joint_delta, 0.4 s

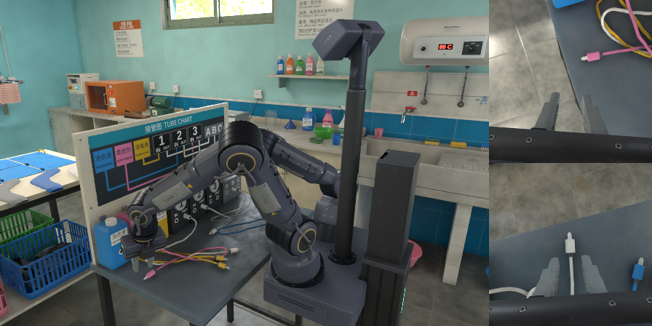R joints -50 74 -87 104 37 53 63, 444 -312 79, -8 -43 -90, -99 17 0, 30. L joints 70 16 41 106 -16 40 -48, 417 427 116, 32 -13 -94, -39 -92 0, 30. Torso joints 516. Base. Camera -293 976 691, 52 -80 -31, -84 -54 -1

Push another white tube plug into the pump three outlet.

R523517512504524478497500 L500500500499500501500500 B500500500
